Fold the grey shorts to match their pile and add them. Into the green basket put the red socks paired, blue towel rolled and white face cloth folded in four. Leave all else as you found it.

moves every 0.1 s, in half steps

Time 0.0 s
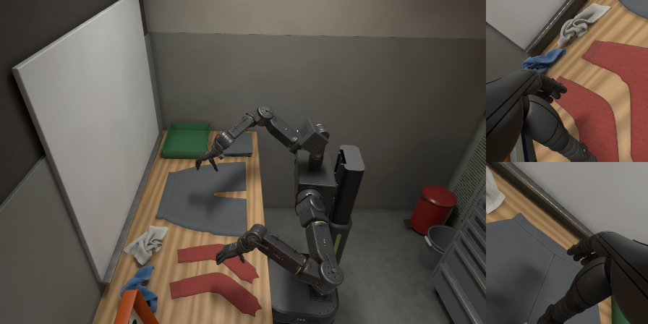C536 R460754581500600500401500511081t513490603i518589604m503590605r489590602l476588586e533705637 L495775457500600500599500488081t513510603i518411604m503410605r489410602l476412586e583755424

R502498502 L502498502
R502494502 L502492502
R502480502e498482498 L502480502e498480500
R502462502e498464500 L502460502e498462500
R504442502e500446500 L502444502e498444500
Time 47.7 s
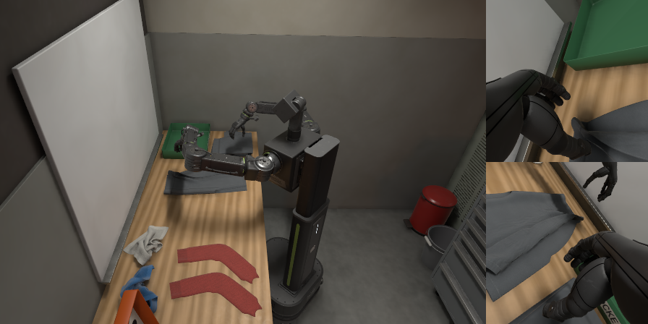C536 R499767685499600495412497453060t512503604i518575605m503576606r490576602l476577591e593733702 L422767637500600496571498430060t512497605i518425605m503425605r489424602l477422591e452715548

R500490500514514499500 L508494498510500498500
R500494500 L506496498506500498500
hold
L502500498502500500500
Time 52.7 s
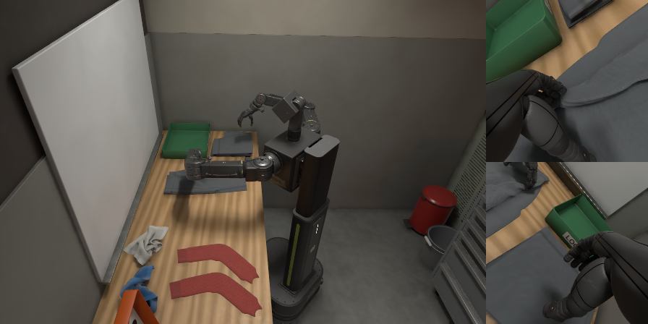C536 R512764715500600500402500482060t512503604i518575605m503576606r490576602l476577591e605730702 L444804638513598488520485403081t512510603i518411604m503410605r489410602l476412586e452731550

L527498517500504500500
L522498513
L514500507
hold
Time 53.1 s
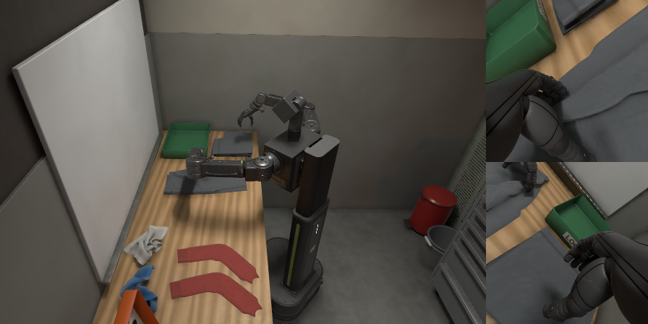C536 R512764715500600500402500482060t512503604i518575605m503576606r490576602l476577591e605730702 L448804640513598488518485403081t512510603i518411604m503410605r489410602l476412586e452731553

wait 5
L500498496
hold
hold
hold
hold
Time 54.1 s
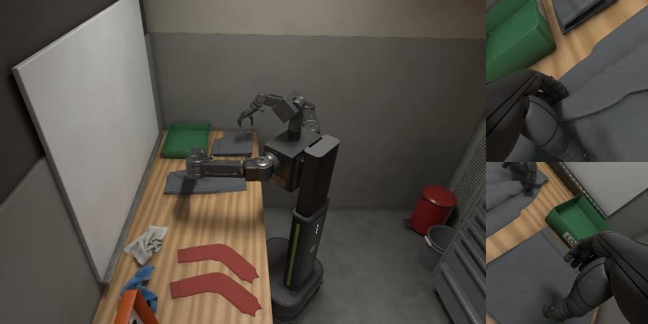C536 R512764715500600500402500482060t512503604i518575605m503576606r490576602l476577591e605730702 L448804640513598488518485403081t512510603i518411604m503410605r489410602l476412586e452731552

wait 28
L504490494504506502500
L506482488506512506500e499486486
L513474478508518510500
L521472469509522514500
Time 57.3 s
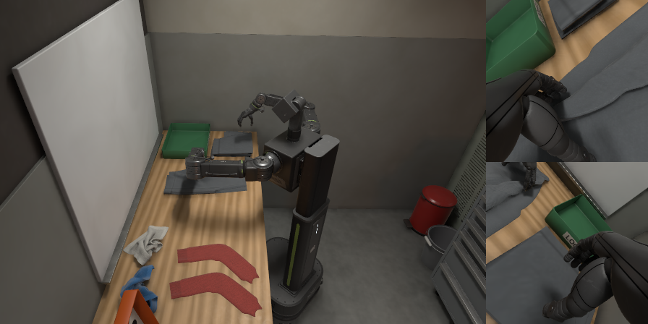C536 R512764715500600500402500482060t512503604i518575605m503576606r490576602l476577591e605729702 L448802638510599490513488402081t512510603i518411604m503410605r489410602l476412586e451729550

L528474459511526514500
L532482451512526512500
L538490441508526508500
L543498436504526504500
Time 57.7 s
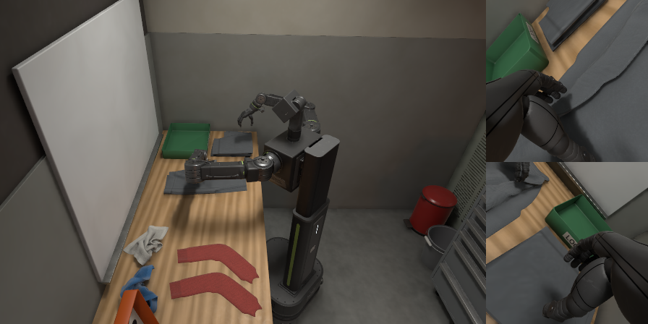C536 R512764715500600500402500482060t512503604i518575605m503576606r490576602l476577591e605729702 L453799631501600495499495400081t512510603i518411604m503410605r489410602l476412586e452728540

L549502430500524500500
L549506430498522498500
L544508438498516498500
L536508449498512498500e507496464
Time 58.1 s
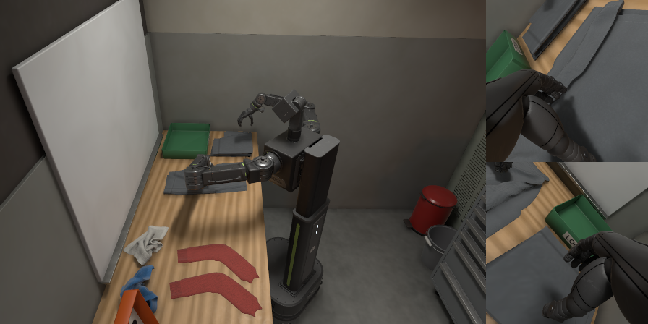C536 R512764715500600500402500482060t512503604i518575605m503576606r490576602l476577591e605729702 L461799620500600495486495401081t512510603i518411604m503410605r489410602l476412586e453729529

L523506469500508498500e505496480
L513502484e502498492
hold
hold
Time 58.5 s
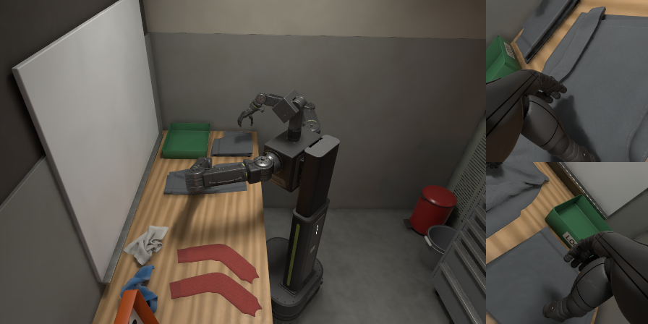C536 R512764715500600500402500482060t512503604i518575605m503576606r490576602l476577591e605729702 L463800616500600495483496402081t512510603i518411604m503410605r489410602l476412586e454728526

hold
hold
Lt500503500i501488495m500488497r499487495l497493495
Lt499511496i502485493m500484495r498484493l497494496
Lt499512495m500486496r498485492l497495496
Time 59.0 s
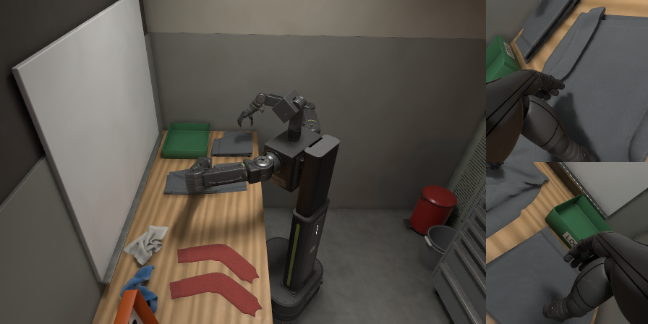C536 R512764715500600500402500482060t512503604i518575605m503576606r490576602l476577591e605729702 L463800616501600495483495402081t512514602i519401600m503400603r488399598l475408583e454728526

Li501491495m500491497l497495496
Lm500493498
Lm500495498
hold
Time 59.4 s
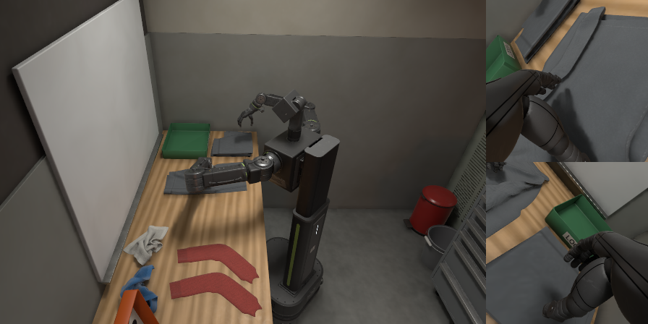C536 R512764715500600500402500482060t512503604i518575605m503576606r490576602l476577591e605729702 L463800616501600495483495402081t511522598i520394595m503389599r487392593l472403579e454728526

hold
hold
L502508498
L504518498
L506524498500500502500
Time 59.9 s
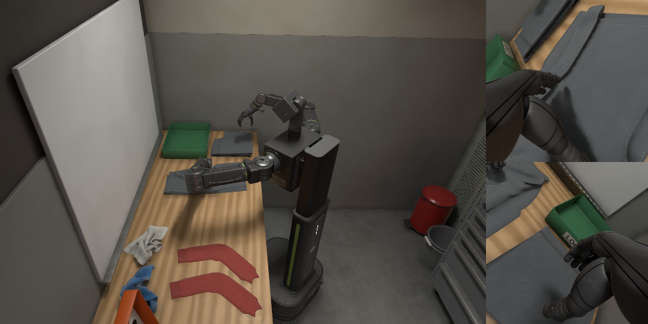C536 R512764715500600500402500482060t512503604i518575605m503576606r490576602l476577591e605729702 L464802616501600495483495402081t511523598i520394595m503388599r487392593l472403579e454729527

L508526498
L508526498498498502500
L506526498
L504518498
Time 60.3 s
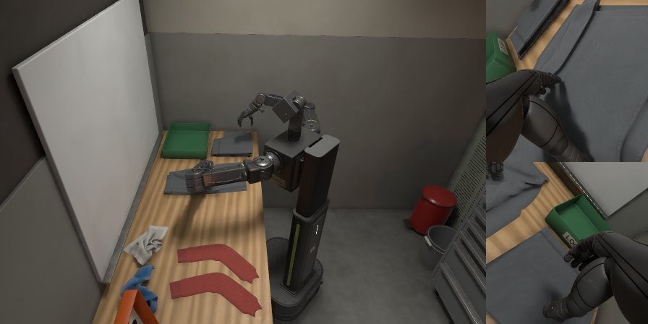C536 R512764715500600500402500482060t512503604i518575605m503576606r490576602l476577591e605729702 L464807616500600494484494401081t511523598i520394595m503388599r487392593l472403579e454731528

L504510498
hold
hold
hold
L502498504
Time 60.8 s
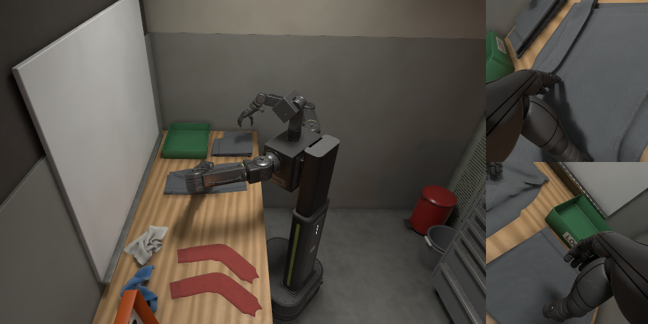C536 R512764715500600500402500482060t512503604i518575605m503576606r490576602l476577591e605729702 L465807616500600494484494401081t511523598i520394595m503388599r487392593l472403579e454731528

L504498512
L505498522
L507498530
L507498534
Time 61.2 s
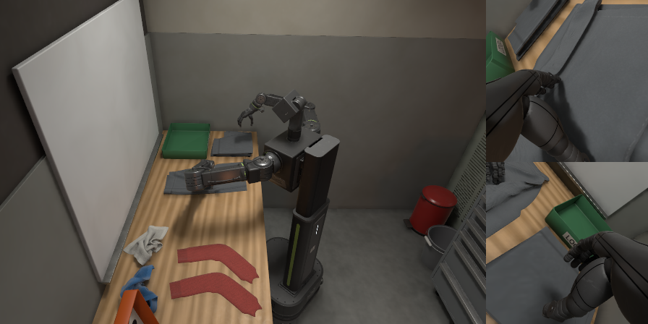C536 R512764715500600500402500482060t512503604i518575605m503576606r490576602l476577591e605729702 L465807620500600494484494401081t511523598i520394595m503388599r487392593l472403579e453731532

L509498534
L509500534
L505500524
hold
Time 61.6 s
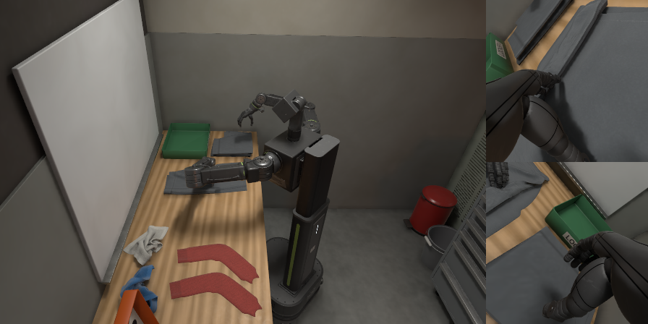C536 R512764715500600500402500482060t512503604i518575605m503576606r490576602l476577591e605729702 L466807625500600494484494401081t511523598i520394595m503388599r487392593l472403579e452732537

L502498502
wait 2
L502500506
L504500512
L505500522
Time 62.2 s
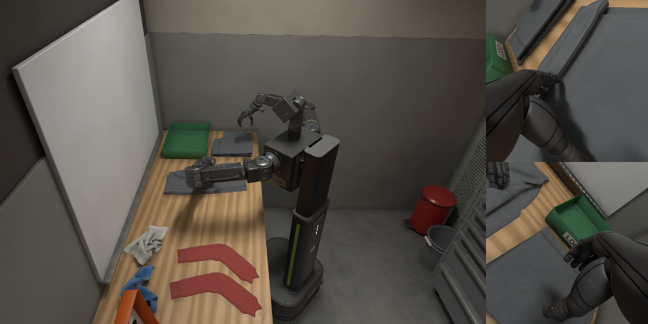C536 R512764715500600500402500482060t512503604i518575605m503576606r490576602l476577591e605729702 L466807626500600494484494401081t511523598i520394595m503388599r487392593l472403579e452732539

L507498528
L507498534
L507498534
L507498534
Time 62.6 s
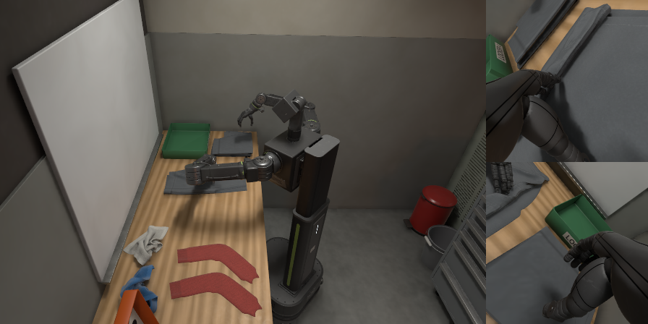C536 R512764715500600500402500482060t512503604i518575605m503576606r490576602l476577591e605729702 L467807632500600494484494401081t511523598i520394595m503388599r487392593l472403579e452733544

L509498534
L507498534502500498500
L507500534
L507500534
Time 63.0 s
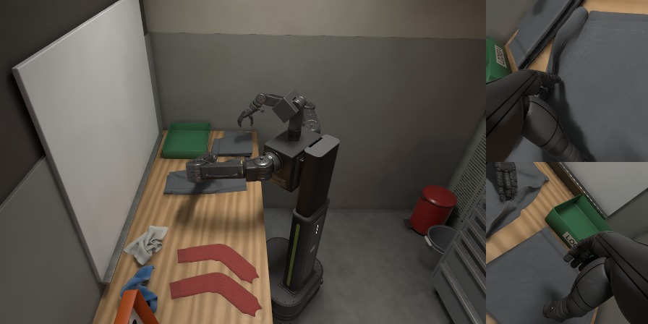C536 R512764715500600500402500482060t512503604i518575605m503576606r490576602l476577591e605729702 L468807638500600495484495401081t511523598i520394595m503388599r487392593l472403579e452734550

L509500536
L507500536
L507500536
L507500536
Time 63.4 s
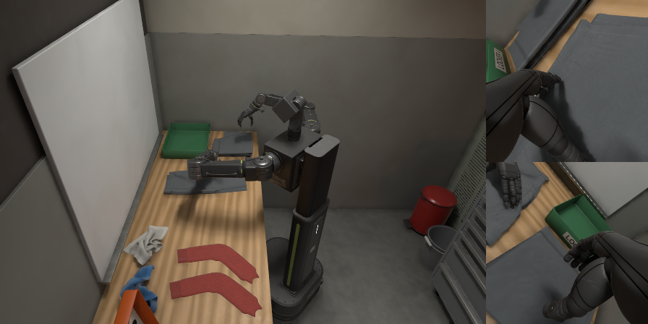C536 R512764715500600500402500482060t512503604i518575605m503576606r490576602l476577591e605729702 L469808644501600495484495401081t511523598i520394595m503388599r487392593l472403579e452735556

L507498534
L507498534e506498538
L507498532
L505496530
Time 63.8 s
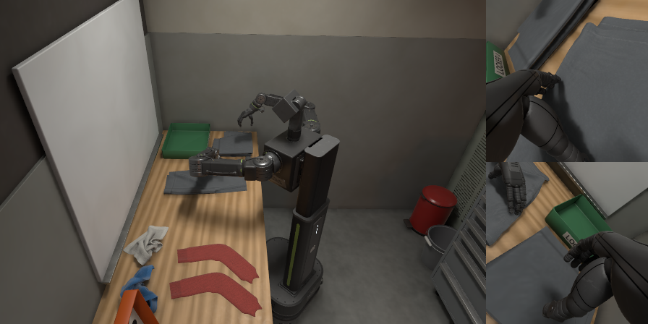C536 R512764715500600500402500482060t512503604i518575605m503576606r490576602l476577591e605729702 L470808651501600495484495401081t511523598i520394595m503388599r487392593l472403579e453735562

L507494528
L505488524
L505482520
L503480514
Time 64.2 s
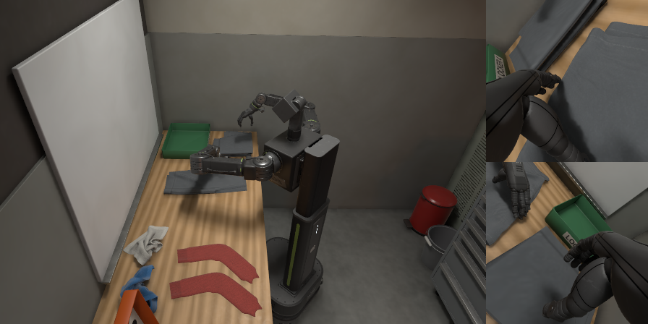C536 R512764715500600500402500482060t512503604i518575605m503576606r490576602l476577591e605729702 L471806655501600495484495401081t511523598i520394595m503388599r487392593l472403579e454734566

L502482510
hold
hold
hold
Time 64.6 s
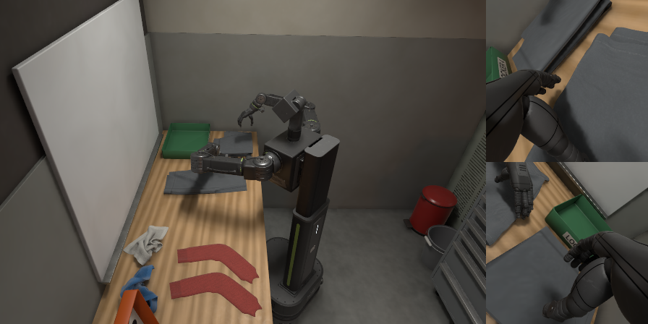C536 R512764715500600500402500482060t512503604i518575605m503576606r490576602l476577591e605729702 L471804657501600495484495401081t511523598i520394595m503388599r487392593l472403579e454734567

L502498498
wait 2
R490500492t500495500i500506500m500506500r500505500l500505498 L497488486500494502500t501483507i498522511m500527507r502523509l505512508
R479500485500502500500t500494500r500506500 L493478472500486502500
R463502475 L486464453500478502500r502518506
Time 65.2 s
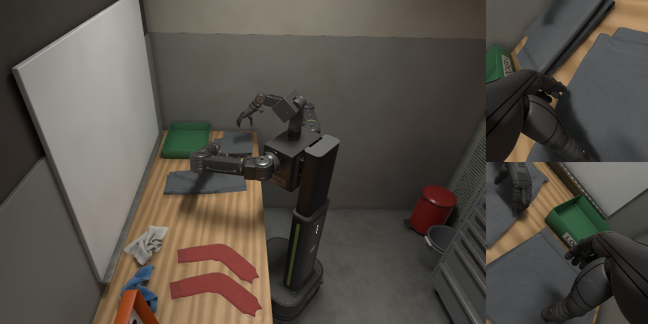C536 R510764714500600500402500482070t512498604i518581605m503581606r490581602l476582589e604729702 L470802655500600495488495401081t512509604i518412605m503412605r489412602l476414586e454732565

R453504468500504500500 L484456441500470502500t501494501r501508501
R447506462 L482452437500466502500t500495500i500504500m500504500r500505500
R446508460502504500500 L484456437500464502500t500497500r500503500
R446510458502504500500 L484468439500464502500i500499500m500500499l500497499
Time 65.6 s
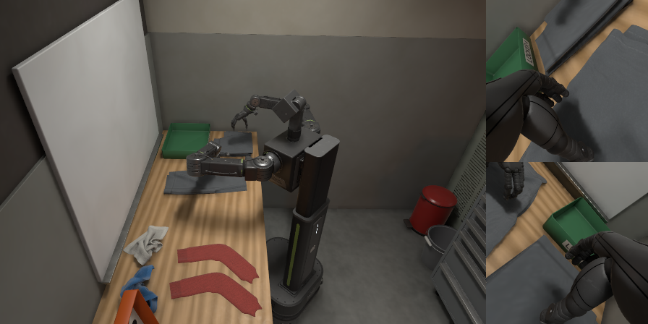C536 R501766708501600500401501484072t512497604i518581605m503581606r490582602l476582589e597730702 L467795644499600495508495400073t512503604i518418606m503417605r489418602l476415587e452728555

R448510456502504502500 L486480443500464502500t500492501i500502501m500502500e496488448
R450510454500504502500 L488490445500464500500t501500500i500501500m500501500l500503502
R450512450500504502500 L488494447502464500500t500501500
R450512446500504500500e450496494 L488498447502464500500
